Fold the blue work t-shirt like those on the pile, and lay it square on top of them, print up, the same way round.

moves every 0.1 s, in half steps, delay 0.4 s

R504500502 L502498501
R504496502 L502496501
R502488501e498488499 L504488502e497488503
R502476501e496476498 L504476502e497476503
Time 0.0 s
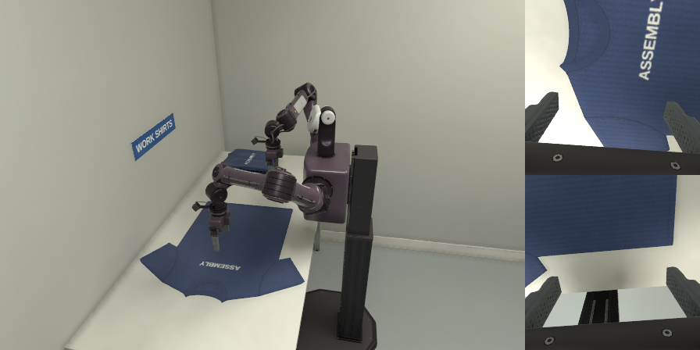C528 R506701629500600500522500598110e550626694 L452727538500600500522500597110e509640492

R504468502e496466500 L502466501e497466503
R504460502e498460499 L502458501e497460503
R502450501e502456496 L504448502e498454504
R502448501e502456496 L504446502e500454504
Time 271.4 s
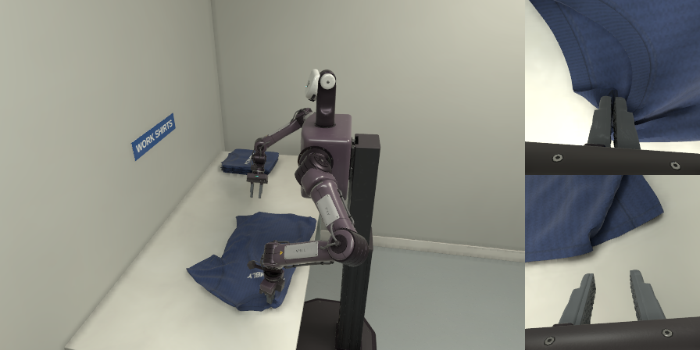C528 R481763675487582444403500522036e552662705 L498774504491599505547500588003e556671454

R490500483511492500500
R487502479512492499500
R486502476513490499500
R486504476516488498500
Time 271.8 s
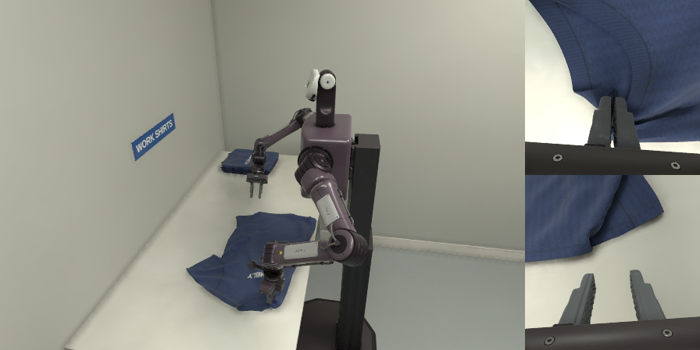C528 R480763675488583445402500522036e551662705 L498774504491599505547500588003e556671454

R486504476518488499500
R485506474521488498500
R485508474521486498500
R485508474521486498500
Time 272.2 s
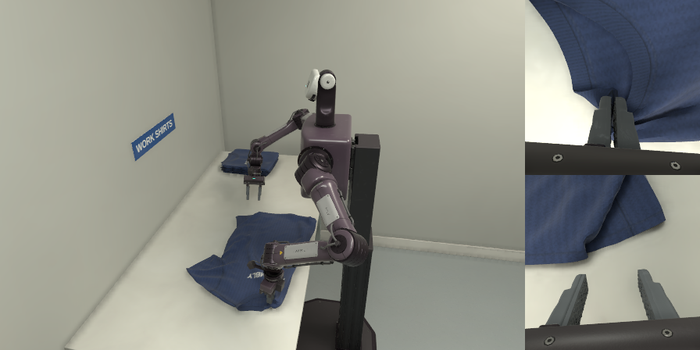C528 R477764671491587452401499515052e547663704 L498774504491599505547500588003e556671454

R485508474521486498500
R488510473521486498500
R489512475520488500500
R488514477519490502500
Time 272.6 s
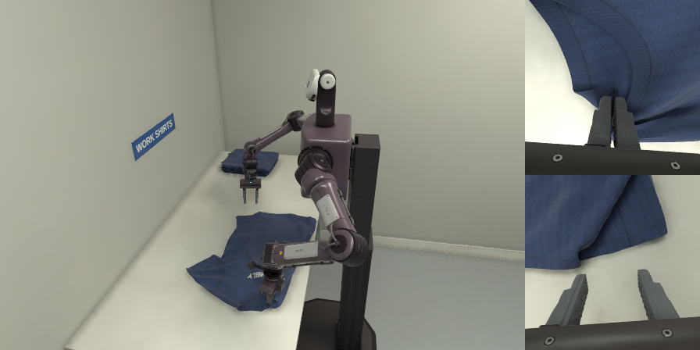C528 R474765665497594465400499505052e540664702 L498774504491599505547500588003e556671454

R488518477519490502500
R489522480519490502500
R494524484517492501500
R497524488514494502500
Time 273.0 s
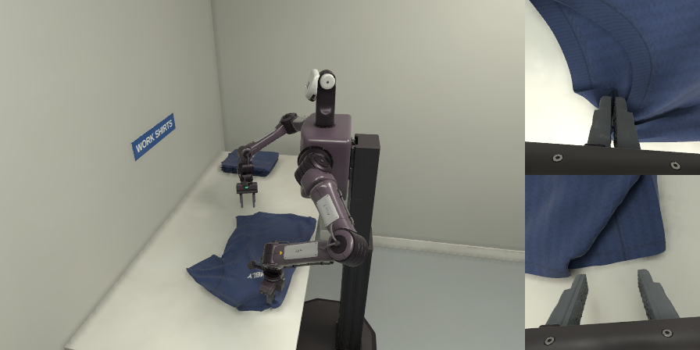C528 R470768660501598479400500495052e531666698 L498775503491599505547500588003e556671454

R499524493513494501500
R500524496508494501500e479506484
R501516498504498502500
R502508501502500501500
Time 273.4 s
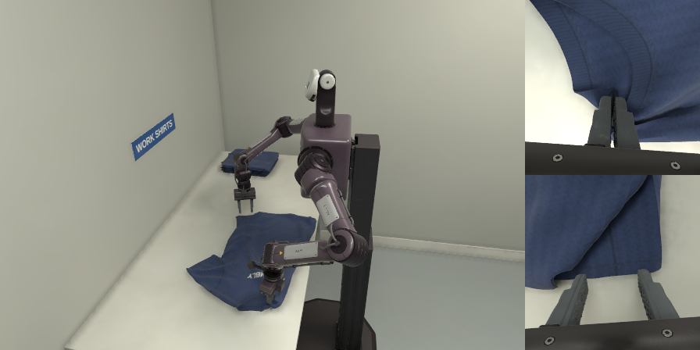C528 R468773655501600493401500488052e524668693 L498775503491599505547500588003e556671454

hold
hold
hold
hold
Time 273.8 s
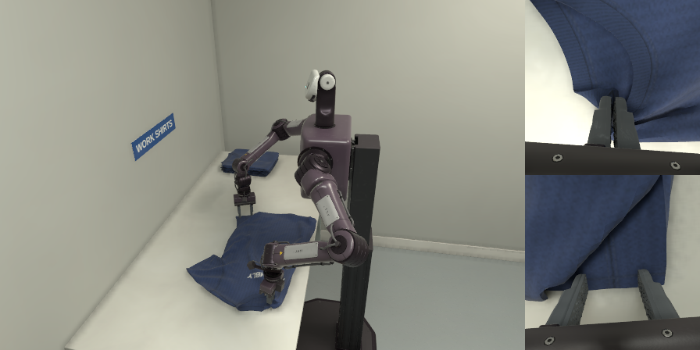C528 R467778654500600500401500484052e520670690 L498775503491599505547500588003e556671454

R502500501500500500497
R502500501500500500496
R503500499500500500508
R503498499500500500497
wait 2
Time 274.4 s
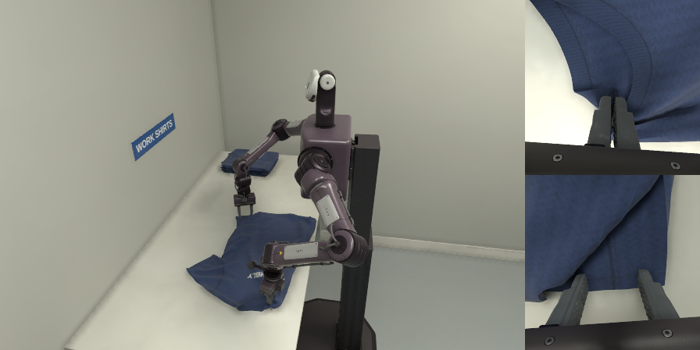C528 R467778654500600500401500484051e520670690 L498775503491599505547500588003e556671454

hold
R502500501500500500497
hold
R502500501500500500497
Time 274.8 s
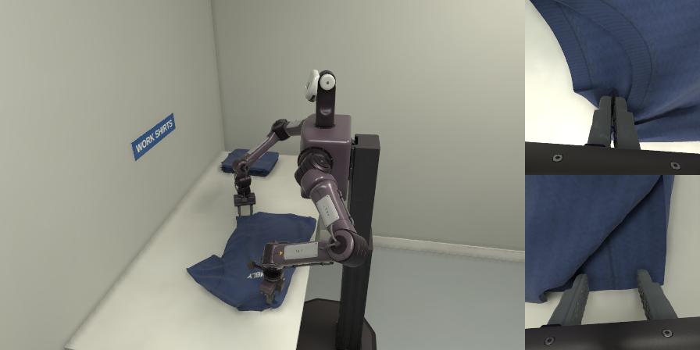C528 R467778654500600500401500484045e520670690 L498775503491599505547500588003e556671454

hold
R502498501500500500497
hold
R502500501500500500497
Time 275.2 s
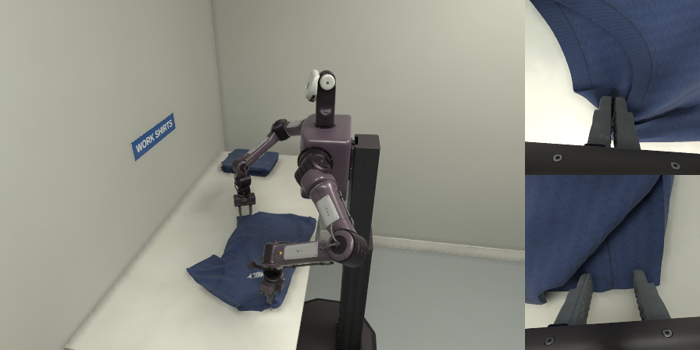C528 R467778654500600500401500484038e520670690 L498775503491599505547500588003e556671454

hold
R502500501499500502497
hold
R502498501500500500497
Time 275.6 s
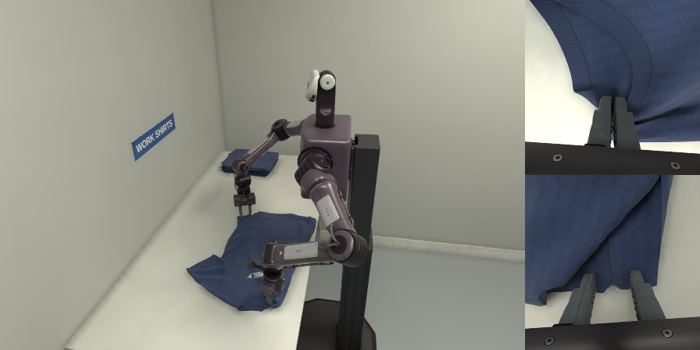C528 R467778654500600500401500484033e520670689 L498775503491599505547500588003e556671454

hold
R502500501500500500497
hold
hold
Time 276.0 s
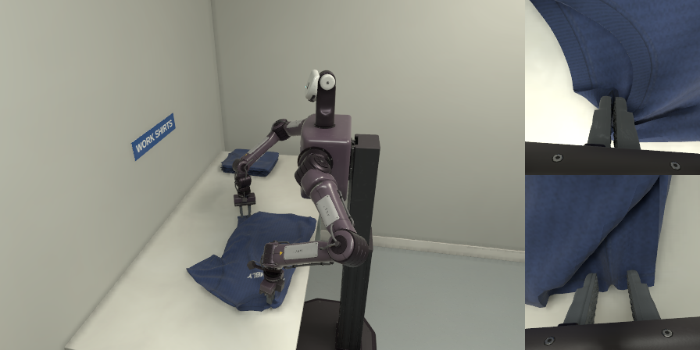C528 R467778654500600500401500484027e520670690 L498775503491599505547500588003e556671454

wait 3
R503498499500500500497
R503498499500500500508
R502500501
R502500501500500500497
hold
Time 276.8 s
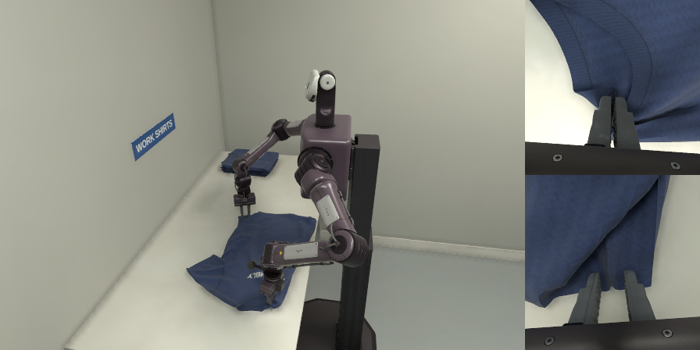C528 R467778654500600500401500484024e520670690 L498775503491599505547500588003e556671454

hold
hold
hold
R502500501500500500497
hold
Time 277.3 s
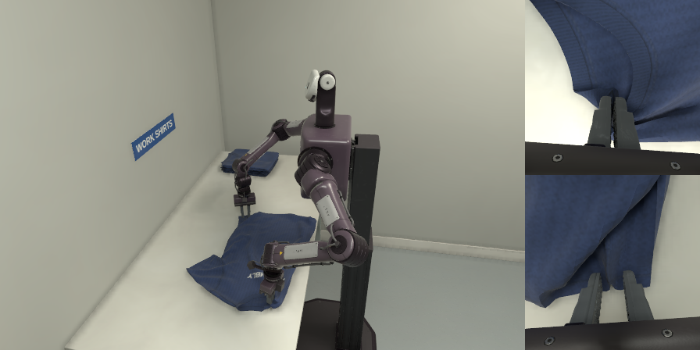C528 R467778654500600500401500484022e520670690 L498775503491599505547500588003e556671454

R502500501500500500497
hold
R502500501500500500497
hold
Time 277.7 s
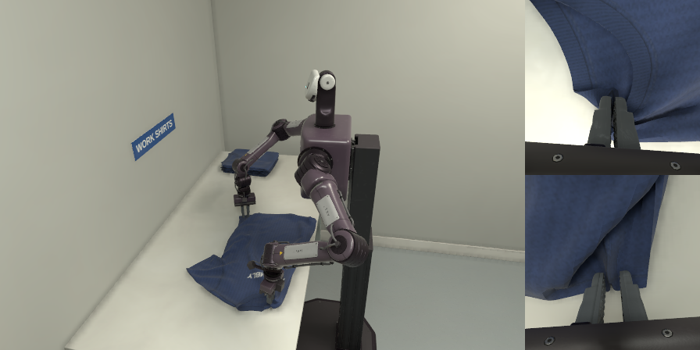C528 R467778654500600500401500484015e520670690 L498775503491599505547500588003e556671454

R502500501500500500497
hold
hold
hold
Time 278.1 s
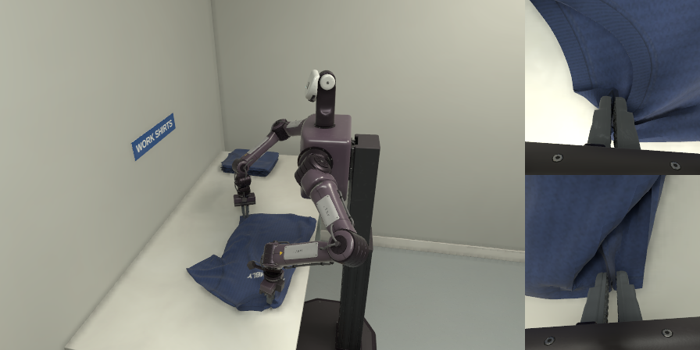C528 R467778654500600500401500484008e520670690 L498775503491599505547500588003e556671454

R502492501499500502497
R499484502
R497478503502502501500
R497476503
R494476504500504500500
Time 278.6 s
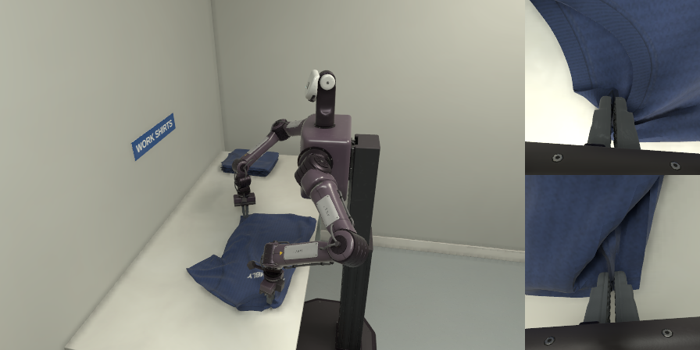C528 R467778654500600500401500484005e520670689 L498775503491599505547500588003e556671454

R491478505
R490482507500504500500
R488484508500506500500
R485488509500508500500
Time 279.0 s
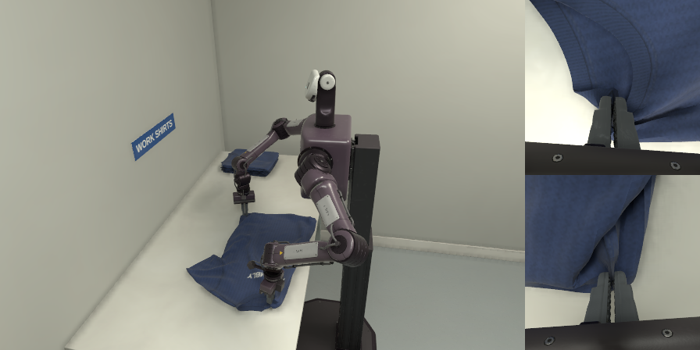C528 R466774654500600501401500485004e520669690 L498775503491599505547500588003e556671454

R482492512500510500500
R476494515500512500500
R472494518500514500500
R473494516500514500500
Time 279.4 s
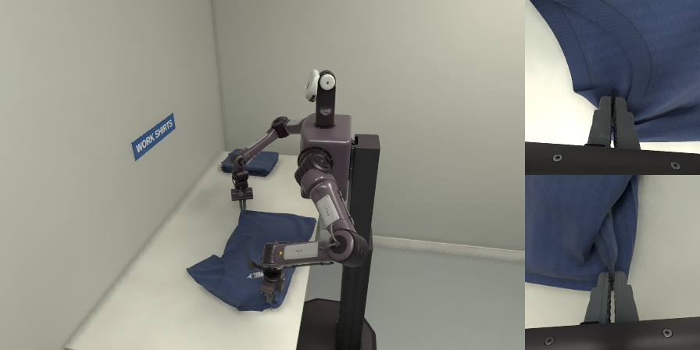C528 R464770655500600500401500489004e520667691 L498775503491599505547500588003e556671454

R475496517500512500500
R475500517499512502500
R475504517499512502500
R477510516502510501500
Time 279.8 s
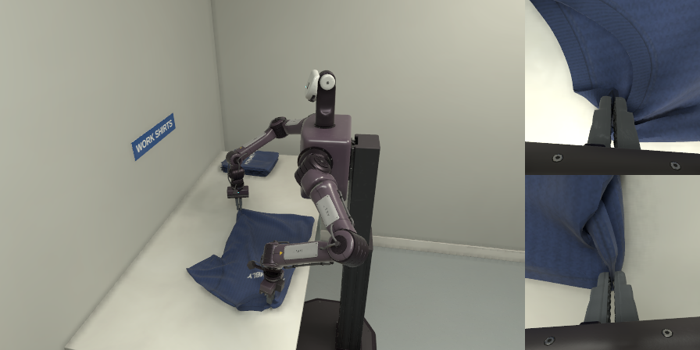C528 R458769658500600500400500498004e517667689 L498775503491599505547500588003e556671454

R479514513502508501500
R483516510500508500500
R488516508500508500500
R492516508
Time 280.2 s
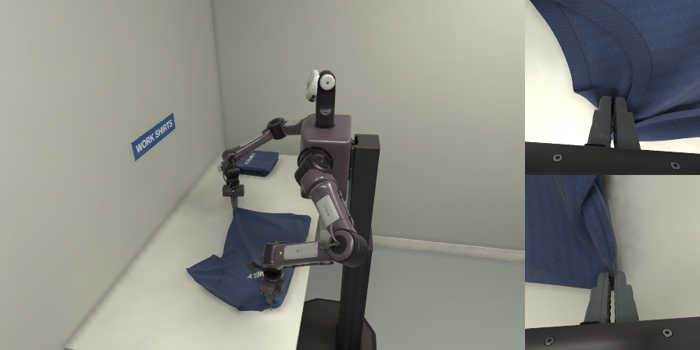C528 R452769662500600500400500508004e515668686 L498775503491599505547500588003e556671454

R495516506501504503500
R498514504
R500512500
R502508501
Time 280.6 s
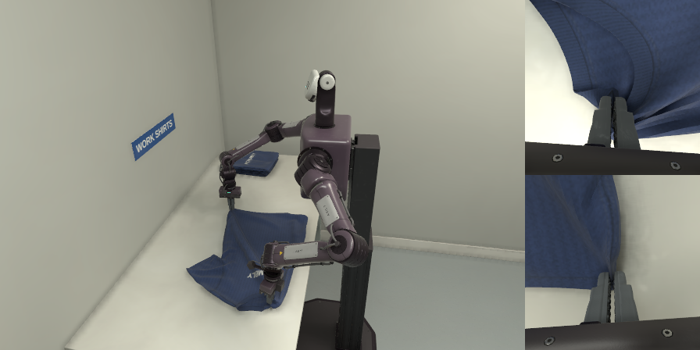C528 R448773664500600500401500514004e511670682 L498775503491599505547500588003e556671454

hold
hold
hold
R502500501500500500526
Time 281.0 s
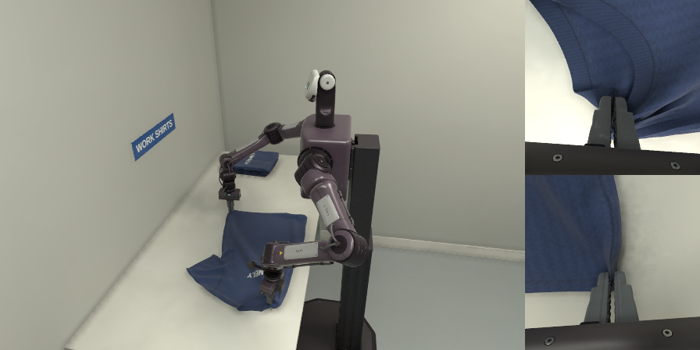C528 R447776665499600500401499515004e511671681 L498775503491599505547500588003e556671454

hold
hold
hold
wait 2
R502498501
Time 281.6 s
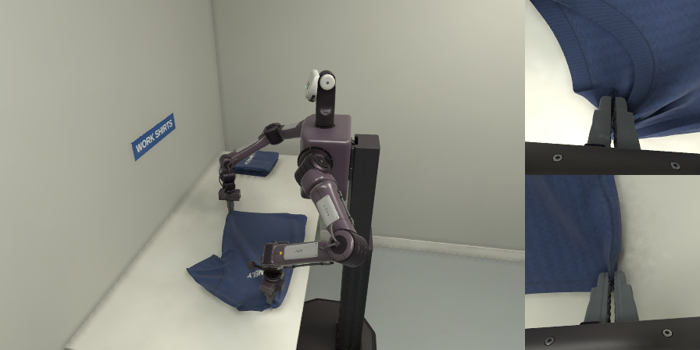C528 R447777665499600500401499515004e510672680 L498775503491599505547500588003e556671454

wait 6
Re504518495
Re511532494
Re512536492
Re511536490
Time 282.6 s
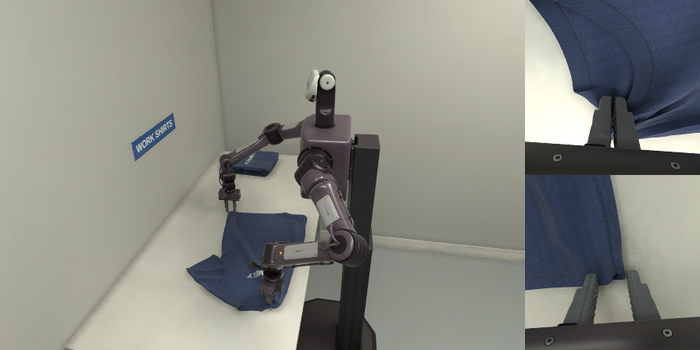C528 R447777665499600500401499515030e510672680 L498775503491599505547500588003e556671454

R503500499e512534488
Re510534487
Re508532486
Re510534483
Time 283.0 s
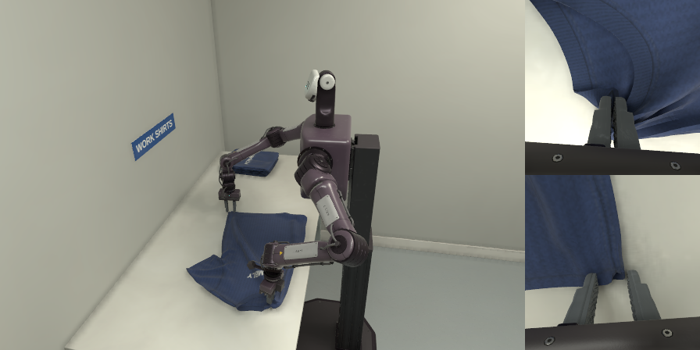C528 R447777665499600500401499515030e513677680 L498775503491599505547500588003e556671454

R503498499e509532480
Re509530480
R503498499500500500500e507528479
Re507528479
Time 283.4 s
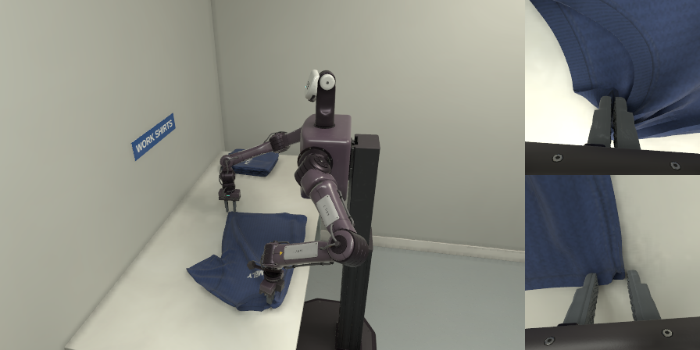C528 R447777665500600500401499515030e516684678 L498775503491599505547500588003e556671454

R502500501e508528477
Re509528475
Re508528473
Re508526473
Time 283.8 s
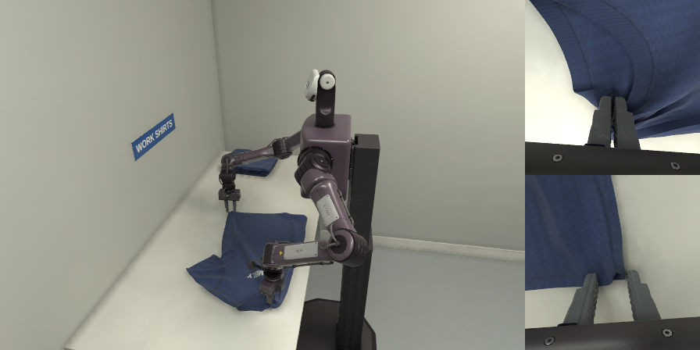C528 R447777665500600500401500515030e519691674 L498775503491599505547500588003e556671454

Re509524471
Re509524469
Re509524469
Re509524469
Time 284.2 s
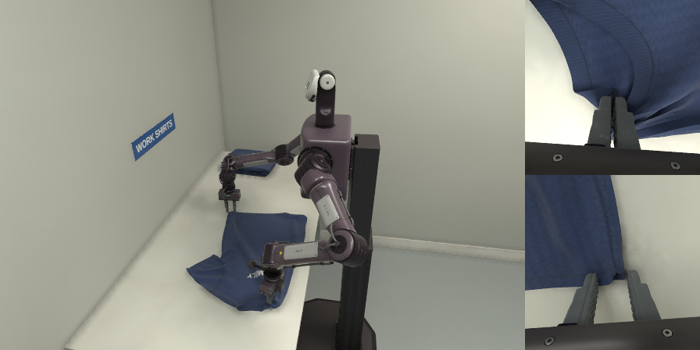C528 R447777665500600500401500515030e521697669 L498775503491599505547500588003e556671454

Re510522467
Re510522467
Re511520470
R502494501499498502500e508514473
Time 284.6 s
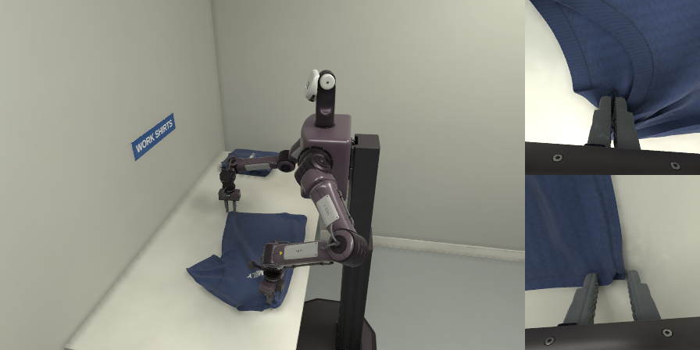C528 R447777665500600500401500515030e524703663 L498775503491599505547500588003e556671454

R499484502496494500500e497504483
R497476503493492501500
R494470504490488502500
R495472502488484501500e477488488
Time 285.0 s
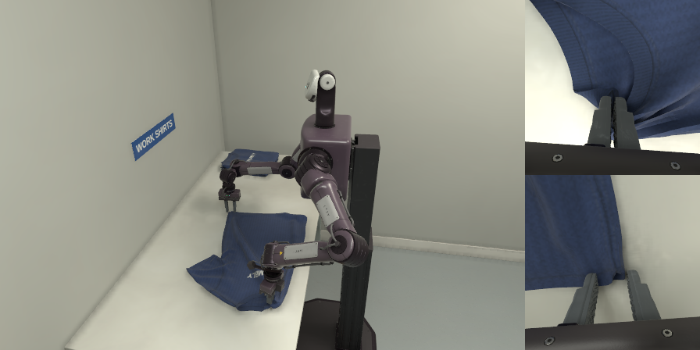C528 R447777665500600500401500515030e527708656 L498775503491599505547500588003e556671454

R496474500487482499500e474486484
R495478496486482498500e471484487
R492480494486480498500e468482492
R492482494486478498500e469478495
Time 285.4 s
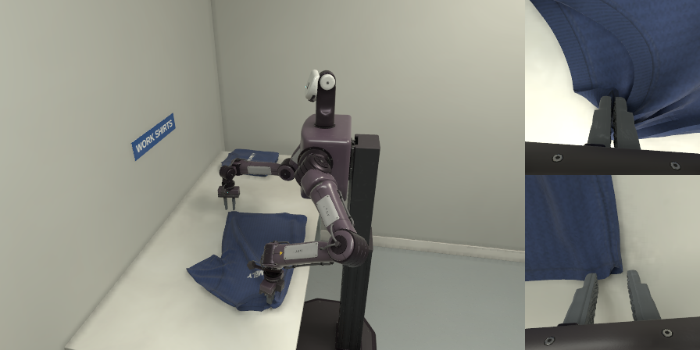C528 R446773665499600495400500509030e525708652 L498775503491599505547500588003e556671454

R492484492484476497500e471474502
R494486489484476497500e468470512
R492488488483476499500
R494488489483476499500
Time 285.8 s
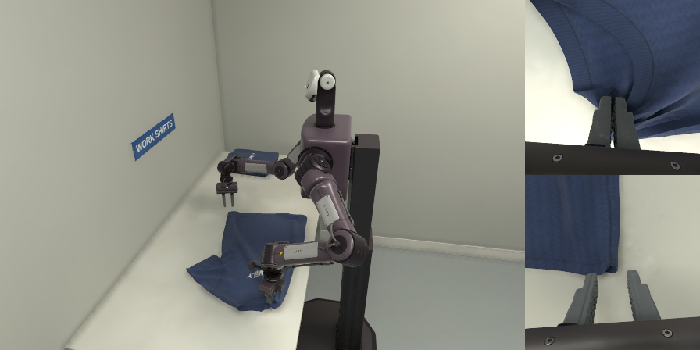C528 R444768665502599484400501494030e519705649 L498775503491599505547500588003e556671454

R497490488484476497500
R498492486485476493500
R498494486487478494500
R498494484487478494500
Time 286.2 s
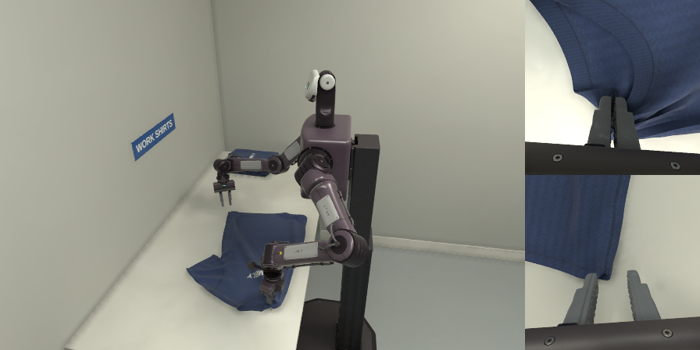C528 R442765662508596473403501476030e512699651 L498775503491599505547500588003e556671454

R500494485487480494500
R500494485489482495500e482472501
R500496485491484496500e486484492
R500496485491484496500e488488488
